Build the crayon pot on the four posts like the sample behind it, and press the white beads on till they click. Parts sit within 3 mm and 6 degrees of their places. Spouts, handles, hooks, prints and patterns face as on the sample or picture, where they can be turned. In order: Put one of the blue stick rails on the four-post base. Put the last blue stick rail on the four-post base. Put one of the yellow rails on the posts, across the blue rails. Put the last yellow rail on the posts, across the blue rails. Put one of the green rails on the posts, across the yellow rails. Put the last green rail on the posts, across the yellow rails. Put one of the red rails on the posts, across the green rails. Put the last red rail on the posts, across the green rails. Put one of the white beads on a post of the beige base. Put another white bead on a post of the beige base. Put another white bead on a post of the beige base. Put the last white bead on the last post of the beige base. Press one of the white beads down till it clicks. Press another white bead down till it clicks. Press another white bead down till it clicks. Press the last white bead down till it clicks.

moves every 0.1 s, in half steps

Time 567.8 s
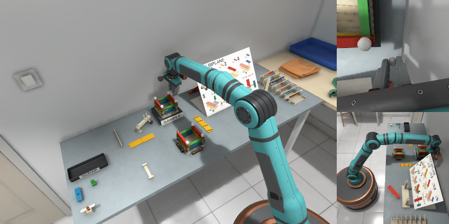C543 R488700517488598517431479569015

R497362433500454500500
R500382410500458500500
R505414383500466500500
R509446362500474500500
R514478349500480500500
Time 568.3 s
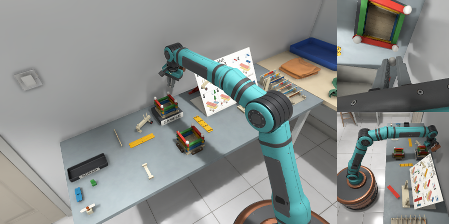C543 R489682499484598514416479550015

R516500346500486500500
R517514344500490500500
R517520344500492500500
R518522342
R517522344500494500500
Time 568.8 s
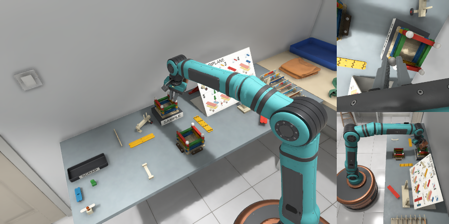C543 R491685470483598514413479545015

R520524343498494499500
R518526347498492499500
R518530351
R516536359500494500500
R515548381500496500500
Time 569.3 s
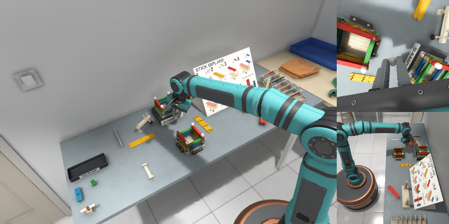C543 R494691442483598513411479541015

R510558408499496502500
R508558443
R504550471
R504534488
hold
